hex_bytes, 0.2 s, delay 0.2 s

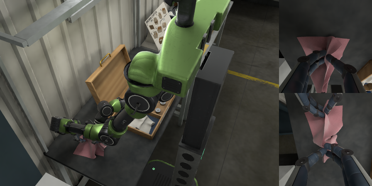R -246 1241 794, -13 99 0, 44 5 89, 0, tips 0 -5 145, 12 5 147, -12 6 147. L -349 1297 846, 29 95 -9, 43 -5 90, 0, tips 0 9 147, 12 -6 148, -12 -7 148. Base. Camera 1357, 0 73 69, 100 0 0

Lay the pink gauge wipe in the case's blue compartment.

7C68087C8800800800FFF8008008008008008008008008007BC80A7787FB84D806FFB800800800800800800800800800800800800
